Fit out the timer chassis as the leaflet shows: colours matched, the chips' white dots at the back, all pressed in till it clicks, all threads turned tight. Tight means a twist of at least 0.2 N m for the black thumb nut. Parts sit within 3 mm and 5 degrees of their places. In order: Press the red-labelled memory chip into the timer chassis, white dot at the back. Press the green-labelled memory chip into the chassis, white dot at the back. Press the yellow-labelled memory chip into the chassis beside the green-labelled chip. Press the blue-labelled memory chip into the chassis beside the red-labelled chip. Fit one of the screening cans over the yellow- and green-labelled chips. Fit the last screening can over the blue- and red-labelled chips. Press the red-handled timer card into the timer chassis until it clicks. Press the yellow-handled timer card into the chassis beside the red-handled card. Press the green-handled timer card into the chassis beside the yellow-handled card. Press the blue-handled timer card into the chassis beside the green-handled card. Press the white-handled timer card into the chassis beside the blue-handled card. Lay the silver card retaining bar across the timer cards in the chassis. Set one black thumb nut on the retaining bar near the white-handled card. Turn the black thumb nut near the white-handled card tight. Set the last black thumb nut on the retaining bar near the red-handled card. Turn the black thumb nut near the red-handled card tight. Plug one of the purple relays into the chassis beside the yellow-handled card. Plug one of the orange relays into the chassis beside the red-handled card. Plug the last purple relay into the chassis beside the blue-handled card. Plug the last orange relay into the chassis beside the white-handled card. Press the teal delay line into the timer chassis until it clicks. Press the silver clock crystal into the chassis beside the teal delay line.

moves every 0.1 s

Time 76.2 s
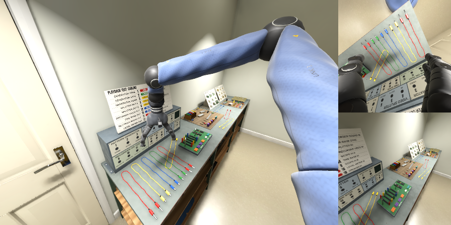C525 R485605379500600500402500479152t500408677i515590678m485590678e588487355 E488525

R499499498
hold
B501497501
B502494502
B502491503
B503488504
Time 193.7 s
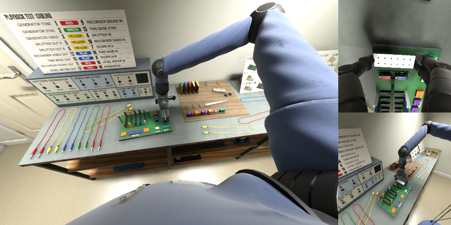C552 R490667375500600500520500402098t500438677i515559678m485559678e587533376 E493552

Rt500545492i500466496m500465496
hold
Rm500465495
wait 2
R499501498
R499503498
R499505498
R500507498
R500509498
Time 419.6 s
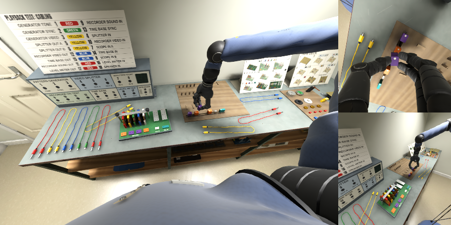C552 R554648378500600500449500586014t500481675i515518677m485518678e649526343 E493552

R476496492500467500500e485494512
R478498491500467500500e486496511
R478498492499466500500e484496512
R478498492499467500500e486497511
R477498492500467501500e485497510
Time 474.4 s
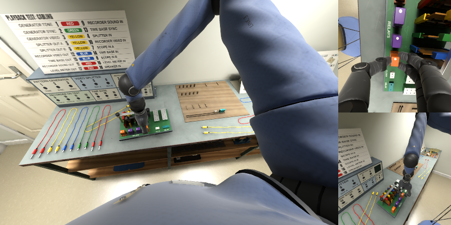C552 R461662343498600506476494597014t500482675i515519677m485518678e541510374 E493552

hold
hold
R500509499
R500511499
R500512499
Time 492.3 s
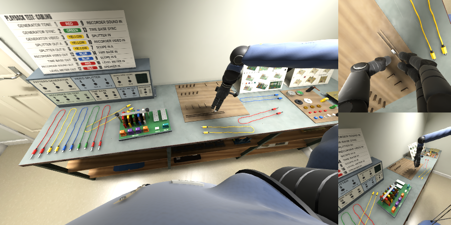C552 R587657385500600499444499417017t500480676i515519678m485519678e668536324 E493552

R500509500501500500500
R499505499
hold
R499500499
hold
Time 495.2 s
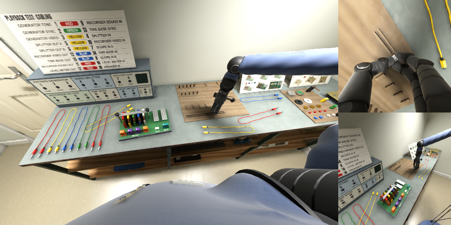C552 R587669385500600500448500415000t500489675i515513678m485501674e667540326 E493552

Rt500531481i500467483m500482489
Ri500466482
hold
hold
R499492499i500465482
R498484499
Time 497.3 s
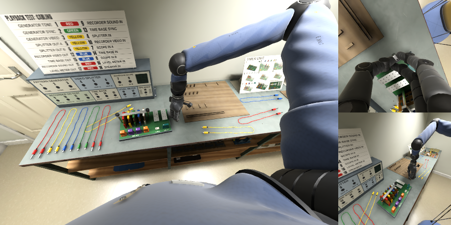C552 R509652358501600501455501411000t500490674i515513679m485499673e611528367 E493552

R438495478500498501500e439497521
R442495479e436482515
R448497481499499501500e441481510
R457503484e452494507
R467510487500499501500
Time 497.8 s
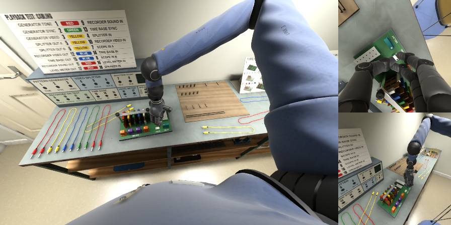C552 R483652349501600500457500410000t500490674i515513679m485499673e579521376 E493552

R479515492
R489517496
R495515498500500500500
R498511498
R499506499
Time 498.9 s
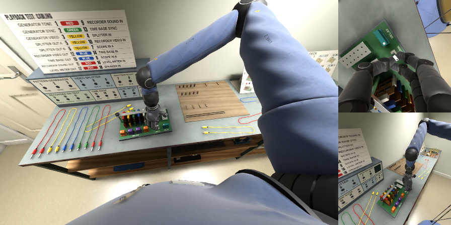C552 R479660347500600500457500410000t500490674i515513679m485499673e571529378 E493552

hold
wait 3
R498501501493502499500
R497502503487503498500
R498503504486503498500
R498504503489502498500t500527485i500463478
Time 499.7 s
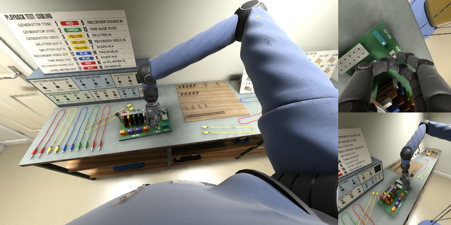C552 R478661348502599484454487412000t500490674i515513679m485499673e573532378 E493552

R498504501494502499500
R498503499
R499503499
R500502499500500500500
R501501499
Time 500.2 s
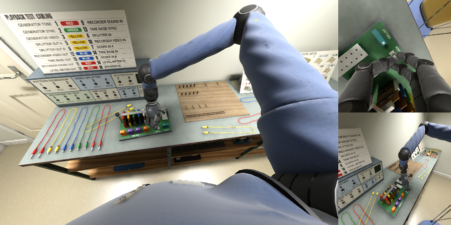C552 R478663348503598481453484413000t500490674i515513678m485499673e574535379 E493552

R501501499
R502501499
R502502499
R501503499e500500500
R498503498
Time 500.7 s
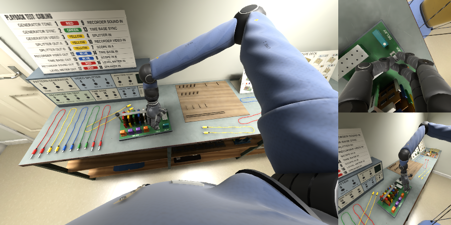C552 R479664349502598481452484413000t500490674i515513678m485498673e574535379 E493552

R498505498
R499508498
R499507498
R499505498i500462477
Rt500531480i500468484
hold
Rt500524487i500475489m500488494
R499503498501500500500t500508497i500491497m500496498
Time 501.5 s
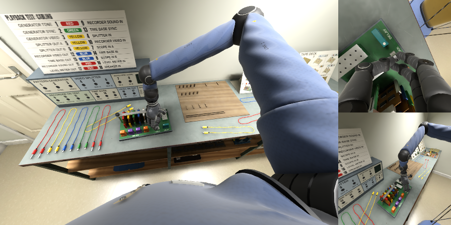C552 R478665349503598480453484413000t500491674i515514678m485499673e573536379 E493552

R499502498503500500500t500499500i500500499m500501500
R499501497504500501500t500497501i500501500m500502500
R499499497504500501500t500496500i500502499m500503499
R499498498504500501500t500496500i500503500m500503500
R499496498504500500500m500503500
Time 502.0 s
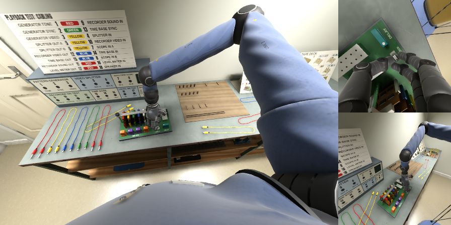C552 R478665348502599486453489413001t500486675i515517678m485502673e573535379 E493552

R500492498504500500500t500499500
R499485498503501500500t500497501i500503500m500509502
R499475499503501501500t500487502i500511500m500521504
R499465499504500501500t500478501i500519499m500530504e507475495
R500458497504500500500t500473501i500524500m500532503e505467493
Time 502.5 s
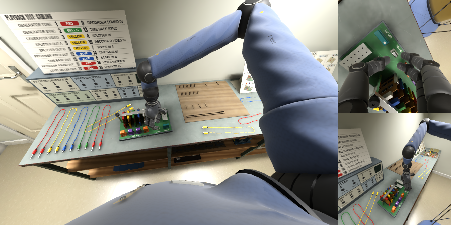C552 R478656348500600492452494412030t500473676i515528678m485522677e574527377 E493552

R500456494503500500500t500478501i500520500m500525502e505467492
R500460491503500500500t500487500e505471492
R501466490503500500500m500507500e504476493
R501475489503500500500e501482494
R501480490503500500500
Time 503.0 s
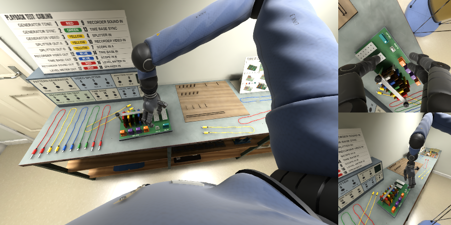C552 R479637345500600499452499412074t500451676i515547678m485547678e575512374 E493552

R500487491m500501500
R500490494
R500494496
hold
R499498498
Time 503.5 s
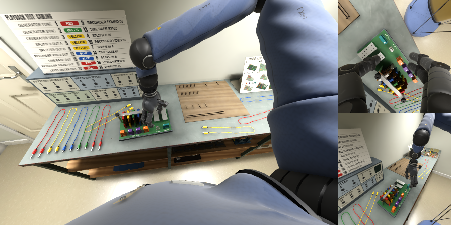C552 R480632342500600500452500412074t500451676i515547678m485547678e576508372 E493552

R499499498
hold
hold
hold
hold
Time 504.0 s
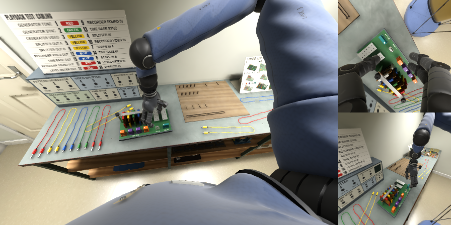C552 R480632342500600500452500412074t500451676i515547678m485548678e575508372 E493552

hold
hold
hold
hold
hold
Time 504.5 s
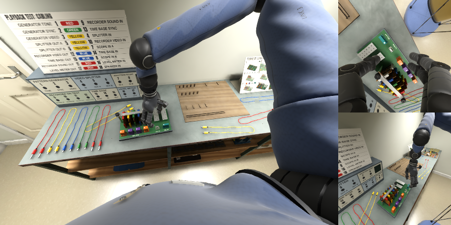C552 R480632342500600500452500412074t500451676i515547678m485548678e575508372 E493552

done
